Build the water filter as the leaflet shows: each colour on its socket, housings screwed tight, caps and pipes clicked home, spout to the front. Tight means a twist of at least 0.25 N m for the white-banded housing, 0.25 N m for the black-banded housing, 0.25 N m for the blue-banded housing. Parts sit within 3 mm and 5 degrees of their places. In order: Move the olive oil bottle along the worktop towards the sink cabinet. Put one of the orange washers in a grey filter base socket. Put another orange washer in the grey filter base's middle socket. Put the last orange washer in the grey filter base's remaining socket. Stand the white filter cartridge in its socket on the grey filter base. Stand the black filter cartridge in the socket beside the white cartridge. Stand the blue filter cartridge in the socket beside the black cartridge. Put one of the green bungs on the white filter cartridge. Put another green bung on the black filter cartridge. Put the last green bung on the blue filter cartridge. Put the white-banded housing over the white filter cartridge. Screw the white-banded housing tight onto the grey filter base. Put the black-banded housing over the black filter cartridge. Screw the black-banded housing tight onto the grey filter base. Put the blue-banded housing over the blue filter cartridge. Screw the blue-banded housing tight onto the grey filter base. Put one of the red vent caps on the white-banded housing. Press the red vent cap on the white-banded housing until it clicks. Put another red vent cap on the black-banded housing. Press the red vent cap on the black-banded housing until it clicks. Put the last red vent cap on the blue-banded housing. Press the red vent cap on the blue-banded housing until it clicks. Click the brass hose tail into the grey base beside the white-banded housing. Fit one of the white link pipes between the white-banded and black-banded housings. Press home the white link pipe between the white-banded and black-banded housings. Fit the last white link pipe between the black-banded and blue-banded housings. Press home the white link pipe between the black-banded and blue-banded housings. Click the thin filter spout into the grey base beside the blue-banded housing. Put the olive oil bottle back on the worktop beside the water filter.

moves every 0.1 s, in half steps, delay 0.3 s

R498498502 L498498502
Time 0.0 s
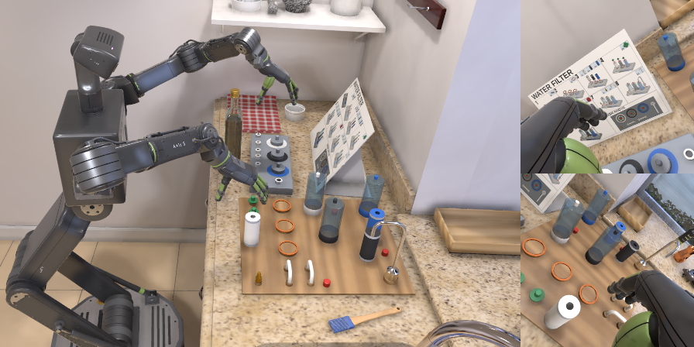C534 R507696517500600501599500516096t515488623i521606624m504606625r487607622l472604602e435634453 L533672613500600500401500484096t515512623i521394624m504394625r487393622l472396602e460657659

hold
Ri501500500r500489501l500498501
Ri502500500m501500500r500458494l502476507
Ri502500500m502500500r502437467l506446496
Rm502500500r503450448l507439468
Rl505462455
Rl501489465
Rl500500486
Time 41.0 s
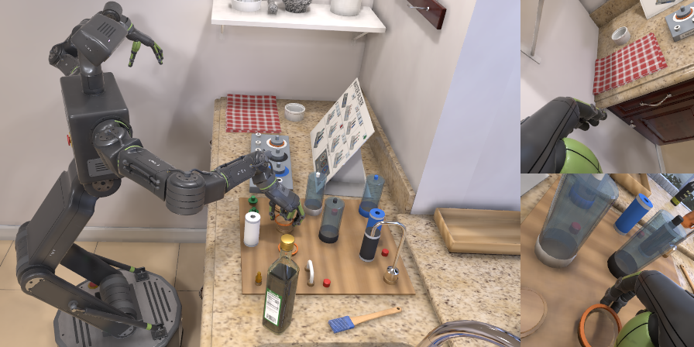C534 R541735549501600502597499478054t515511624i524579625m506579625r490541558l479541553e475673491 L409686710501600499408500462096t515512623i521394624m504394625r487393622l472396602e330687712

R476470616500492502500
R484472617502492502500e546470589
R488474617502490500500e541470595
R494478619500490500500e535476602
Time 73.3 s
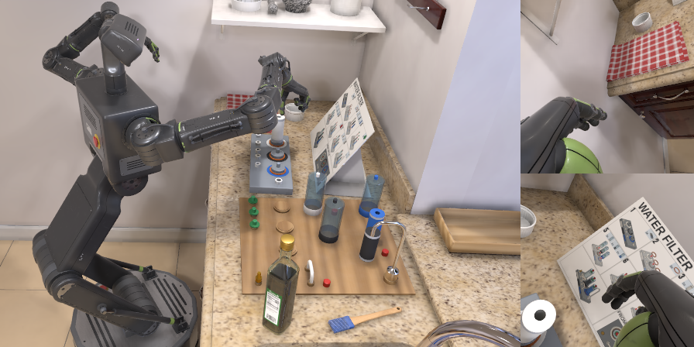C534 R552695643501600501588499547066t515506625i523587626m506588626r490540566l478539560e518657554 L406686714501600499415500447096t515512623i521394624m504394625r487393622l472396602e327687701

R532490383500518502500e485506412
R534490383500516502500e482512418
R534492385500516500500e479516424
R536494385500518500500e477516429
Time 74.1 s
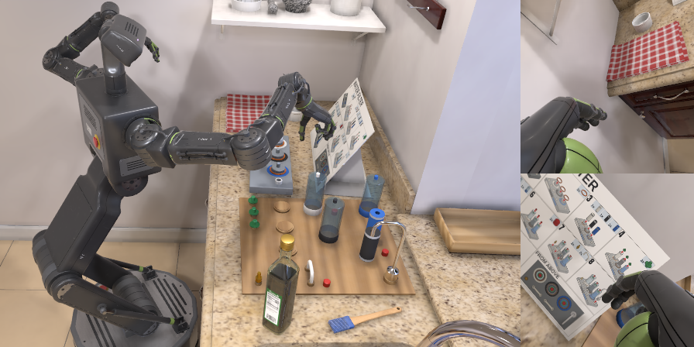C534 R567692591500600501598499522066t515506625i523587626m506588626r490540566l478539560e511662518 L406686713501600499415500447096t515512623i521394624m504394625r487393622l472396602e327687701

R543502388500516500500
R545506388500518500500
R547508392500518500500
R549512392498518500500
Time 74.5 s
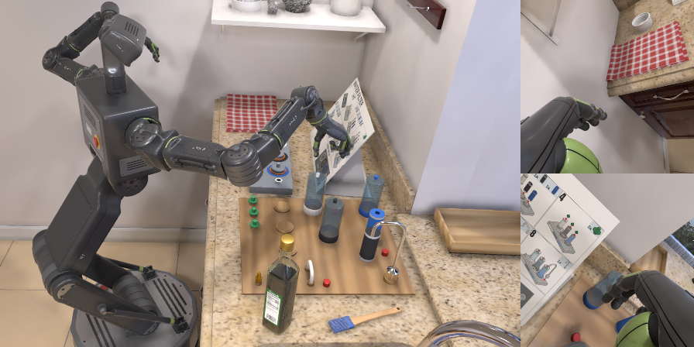C534 R577693566500600502600500509066t515506625i523587626m506588626r490540566l478539560e506667507 L406686713501600499415500447096t515512623i521394624m504394625r487393622l472396602e327687701

R549518394498516500500
R551522395500516498500
R552528399500518498500e496504496
R550538402498518500500e500502502
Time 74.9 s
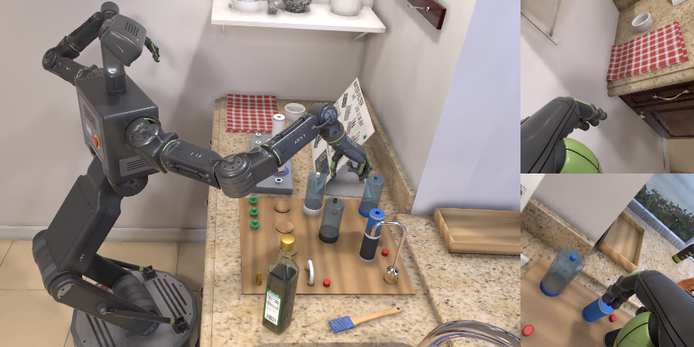C534 R588696543500600501600500496066t515506625i523587626m506588626r490540566l478539560e503671502 L406686713501600499415500447096t515512623i521394624m504394625r487393622l472396602e327687701

R545546416498516498500e509506507
R539554434500514498500e509510509
R526550460500510498500
R512542481498508500500
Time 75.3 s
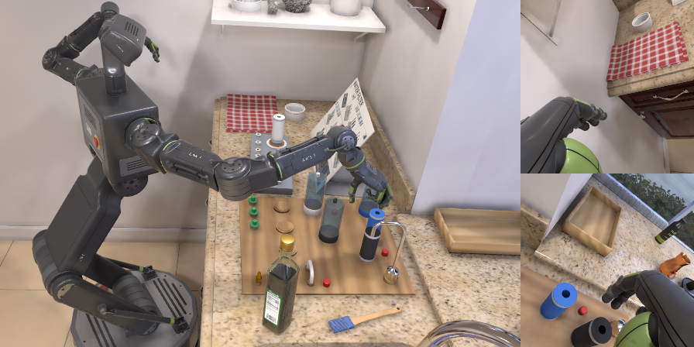C534 R598703523500600502599500484066t515506625i523587626m506588626r490540566l478539560e503672502 L406686713501600499415500447096t515512623i521394624m504394625r487393622l472396602e327687701

R503522494
R500504500500502498500
hold
hold
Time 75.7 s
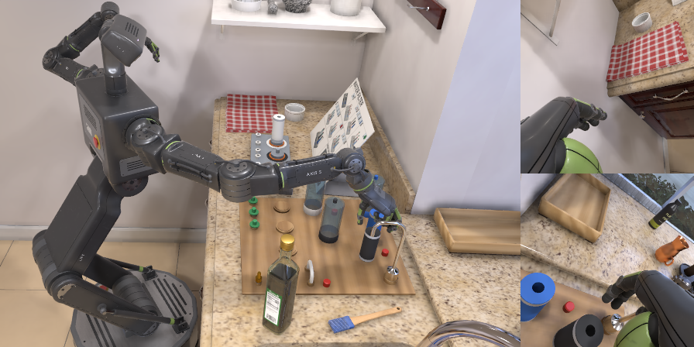C534 R603714515500600501597500477066t515506625i523587626m506588626r490540566l478539560e504674504 L406686713501600499415500447096t515512623i521394624m504394625r487393622l472396602e327687701

hold
hold
R498498504
R497498506
hold
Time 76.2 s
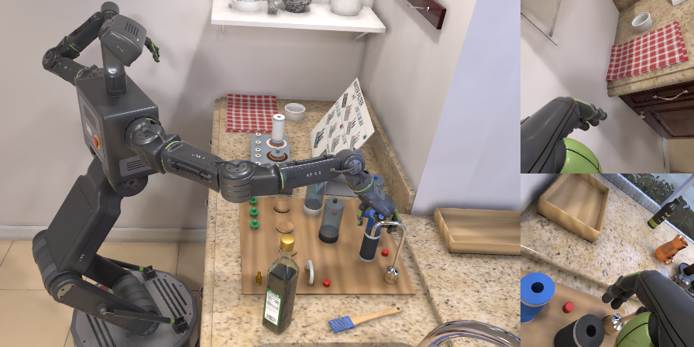C534 R603714515501600502597499476066t515506625i523587626m506588626r490540566l478539560e504674503 L406686713501600499415500447096t515512623i521394624m504394625r487393622l472396602e327687701

hold
hold
R500520502t500504500i500496500m500495500
R500542502
R500548502i500496500m500495500
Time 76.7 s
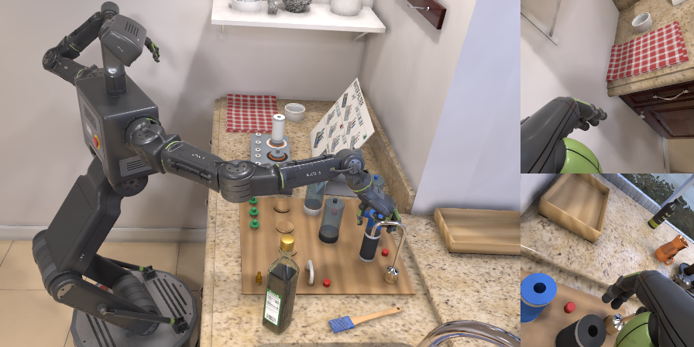C534 R603714516501600502597499476066t515506625i523587626m506588626r490540566l478539560e504674503 L406686713501600499415500447096t515512623i521394624m504394625r487393622l472396602e327687701

R498540502t500503500i500495500m500494500
R498524500t500503500i500495500m500494500
Rt500503500i500495500m500494500
Rt500504500i500495500m500494500
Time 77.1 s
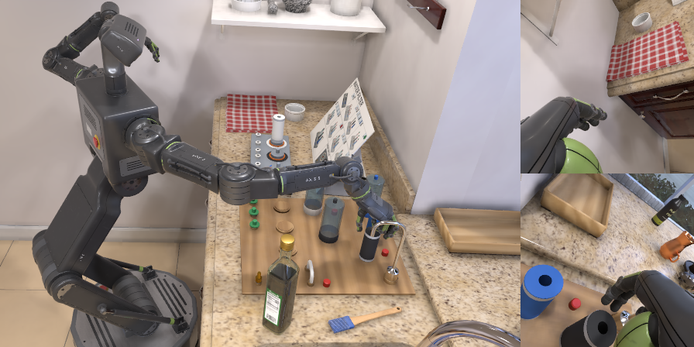C534 R603722516501600502597499476058t515510625i523583626m506582626r490540566l478539560e504677503 L406686713501600499415500447096t515512623i521394624m504394625r487393622l472396602e327687701

Rt500504500i500495500m500494500
Rt500504500i500495500m500494500
Rt500505500i500495500m500494500
Rt500505500i500495500m500493499
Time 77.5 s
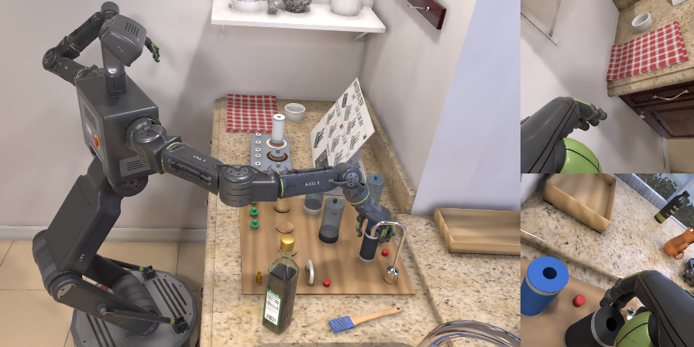C534 R603724516501600502597499476047t515514625i523576626m506574626r490540566l478539560e504677503 L406686713501600499415500447096t515512623i521394624m504394625r487393622l472396602e327687701

Rt500500499i500494500m500499499
Ri500494500
Rt500510498i500497499m500495498l501500499
Rt501519497i499496498m500491497r500500497l501500497
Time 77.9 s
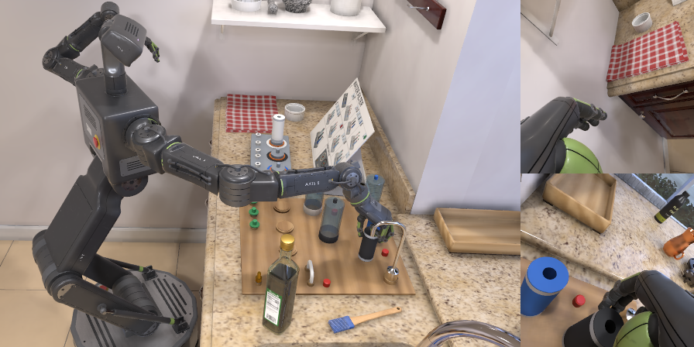C534 R603724516501600502597499476039t515516625i523571626m506570626r490540566l478539560e504677503 L406686713501600499415500447096t515512623i521394624m504394625r487393622l472396602e327687701

Rt501514499i500498499m500494499
Rt501515498i499495499m500492498r500500497l501500497
Rt501517497i499493498m500491497r500500497l501500497
Ri499492498
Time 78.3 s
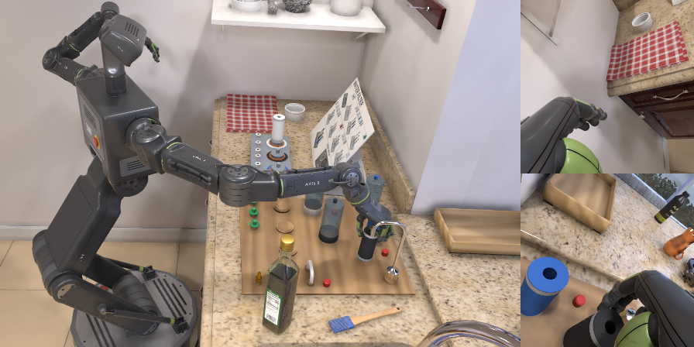C534 R603724516501600502597499476037t515517624i524570625m506569625r490540564l479539558e504677503 L406686713501600499415500447096t515512623i521394624m504394625r487393622l472396602e327687701

Rr500500497l500500498
Rr500500497l500500498
hold
hold
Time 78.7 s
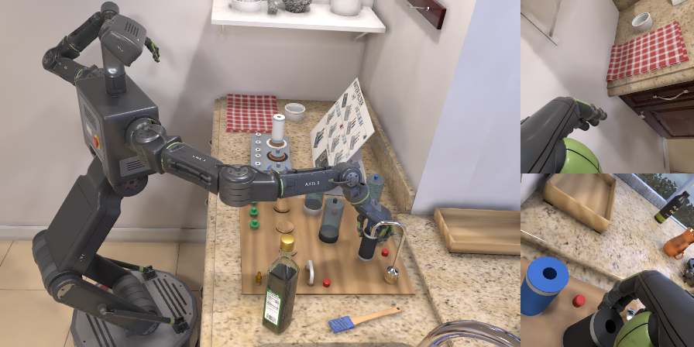C534 R603724516501600502597499476037t515518624i524569625m506569625r490540560l479539554e504677503 L406686713501600499415500447096t515512623i521394624m504394625r487393622l472396602e327687701

R498472502498498502500r500501498l500501499
R498442504498496502500
R495412512500494500500t502518497m499490497l500501499
R490394521500494500500r499501499l500501499
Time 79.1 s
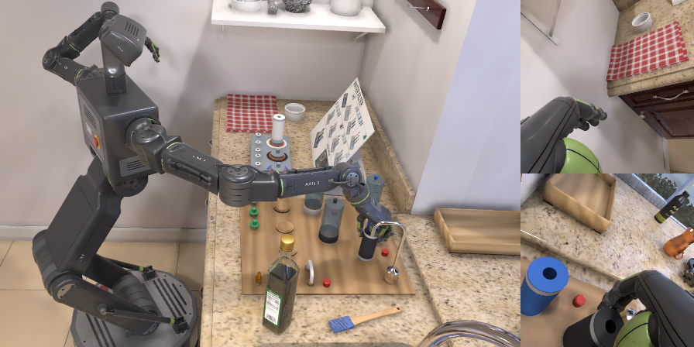C534 R603722516500600501597500477037t515518624i524569625m506569625r490540558l479539553e504677503 L406686713501600499415500447096t515512623i521394624m504394625r487393622l472396602e327687701

R484384535500492500500t502520496i499492498m500489496l500501499e503462512
R477384548500492500500t501522495i498490498m500488496r500502499l500501499e503458514
R467396565500492500500t501523495
R462410579500492500500
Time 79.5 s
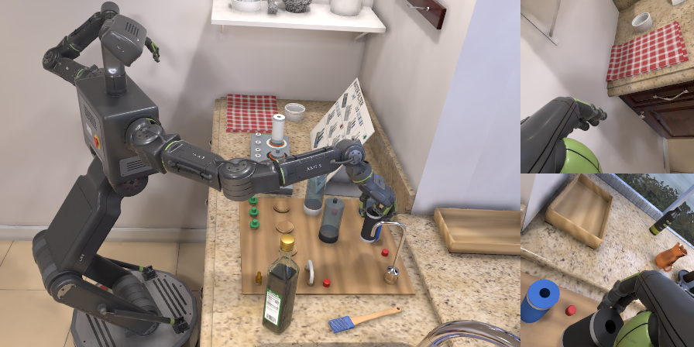C534 R601701520500600501598500482036t516518624i524569625m506569625r490541557l478541551e505671505 L406686713501600500415500447096t515512623i521394624m504394625r487393622l472396602e327687701

R455426590500492500500r499501500
R450442600500492500500
R447464607500492502500e506478519
R445480611500492502500e504476519
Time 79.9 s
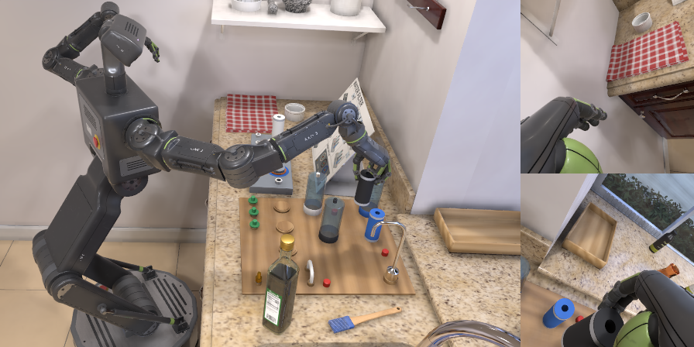C534 R593681537501600501599499488036t516518624i523569625m506569625r490543556l478541551e506664508 L406686713501600499415500447096t515512623i521394624m504394625r487393622l472396602e327687701

R443494611500492500500
R443508611502490500500
R443518611502490502500
R445524609500492502500
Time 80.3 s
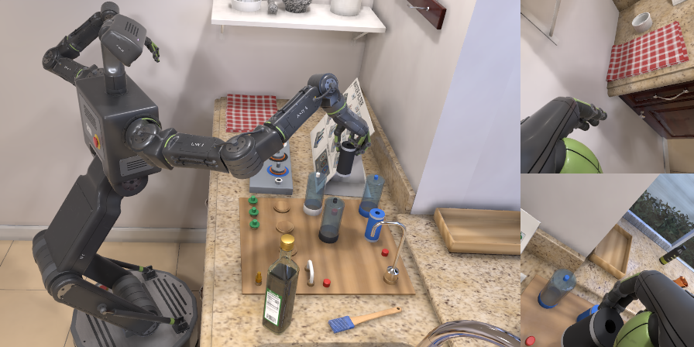C534 R581677561501600500600499494036t516518624i523569625m506569625r490543556l478541551e507660512 L406686713501600499415500447096t515512623i521394624m504394625r487393622l472396602e327687701

R445530607500492500500e516486540
R445536605502492500500
R443538605502492502500
R446540603500490502500
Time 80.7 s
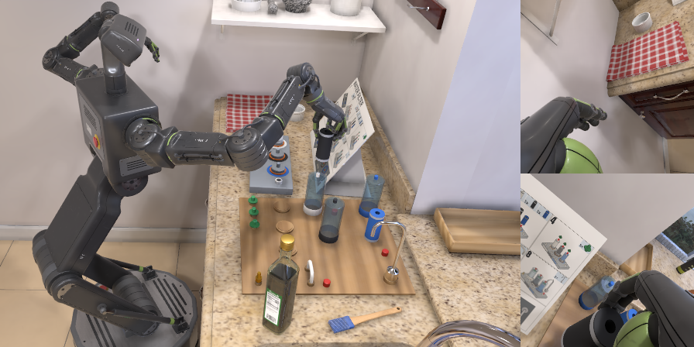C534 R569682585501600500600499501036t516518624i523569625m506569625r490543556l478541551e510658519 L406686713501600499415500447096t515512623i521394624m504394625r487393622l472396602e327687701

R448542603500490500500e520494564
R446544603502492500500e517494570
R446546601502492500500e517498576
R446548599500492500500e514502582
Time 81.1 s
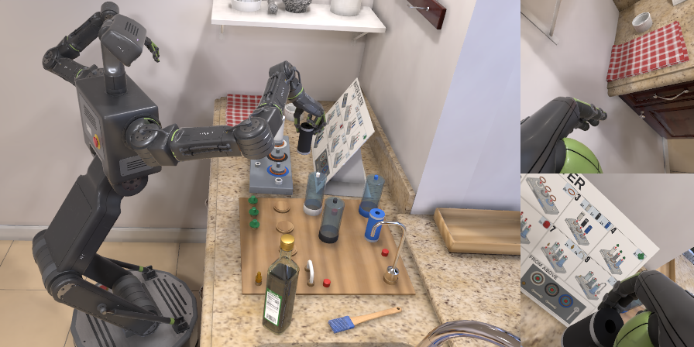C534 R557692608500600500600500507036t516518624i523569625m506569625r490543556l478541551e515657532 L406686713501600499415500447096t515512623i521394624m504394625r487393622l472396602e327687701

R450544594500492500500e510506581
R458542582502492500500t500523495e505508571
R470534557502494500500
R481528532
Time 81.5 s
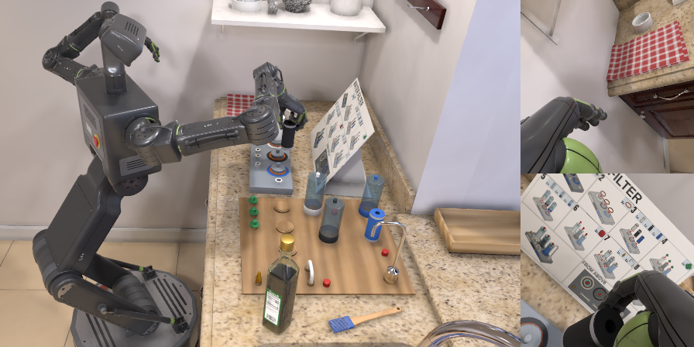C534 R545702631500600500599500513036t516518624i523569625m506569625r490543556l478541551e518657550 L406686714501600499415500447096t515512623i521394624m504394625r487393622l472396602e327687701

R491514511502498500500
hold
hold
hold
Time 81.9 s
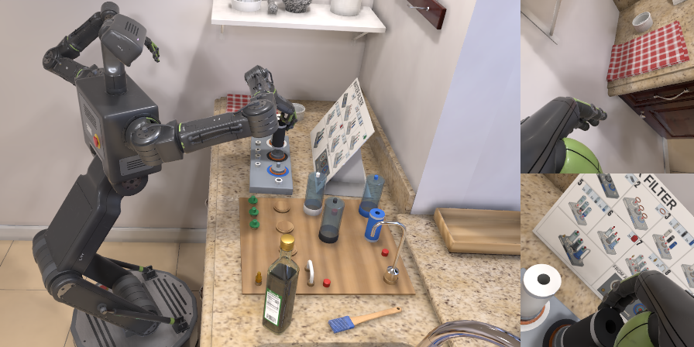C534 R540709640500600501599500516036t515518624i523569625m506569625r490543556l478541551e518659558 L406686714501600499415500447096t515512623i521394624m504394625r487393622l472396602e327687701

hold
hold
hold
R501498494
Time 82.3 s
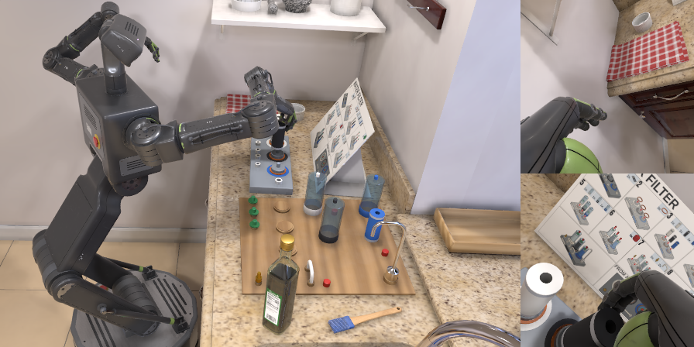C534 R540709640500600501599500516036t515518624i523569625m506569625r490543556l478541551e518659558 L406686714501600499415500447096t515512623i521394624m504394625r487393622l472396602e327687701

hold
hold
R498496496
hold
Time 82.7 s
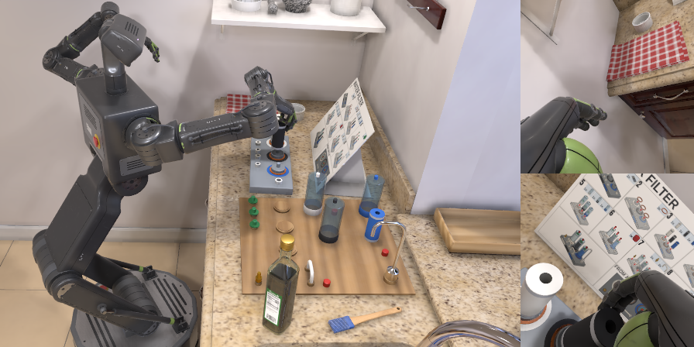C534 R541709640500600501599500516036t515518624i523569625m506569625r490543556l478541551e518659557 L406686714501600499415500447096t515512623i521394624m504394625r487393622l472396602e327687701

R500500496
R502504498498502498500m500487495
R502508498496502496500
R500508498
R498508498
R498506496
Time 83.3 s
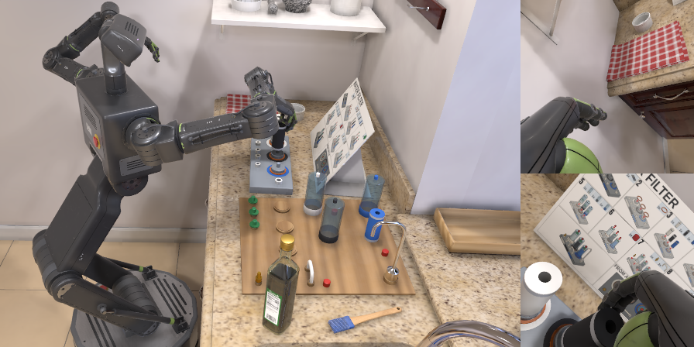C534 R541710640501600500599499516036t515518624i523569625m506569625r490543556l478541551e519660558 L406686713501600499415500447096t515512623i521394624m504394625r487393622l472396602e327687701

R498508496
R500508496
R500508498
R498508498
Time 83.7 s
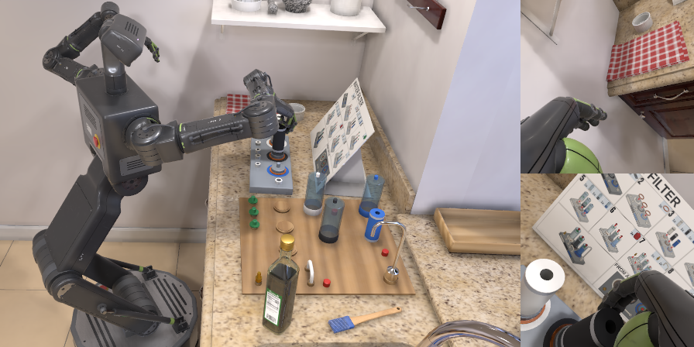C534 R541712639502600499599499515036t515518624i523569625m506569625r490543556l478541551e519661558 L406686714501600499415500447096t515512623i521394624m504394625r487393622l472396602e327687701

R498508498
R498506496
R498504496
hold
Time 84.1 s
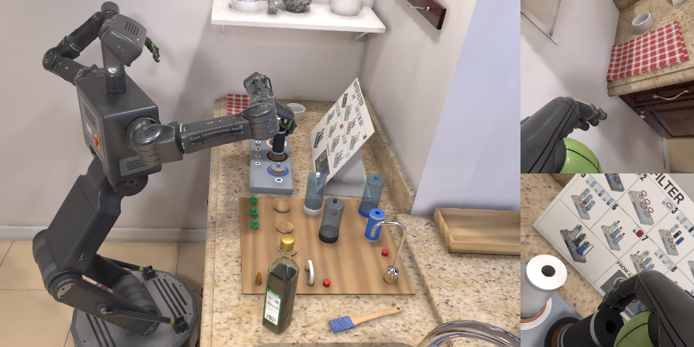C534 R541714640502600499599499515036t515518624i523569625m506569625r490543556l478541551e519662559 L406686714501600499415500447096t515512623i521394624m504394625r487393622l472396602e327687701

R500498496
hold
hold
R498498498
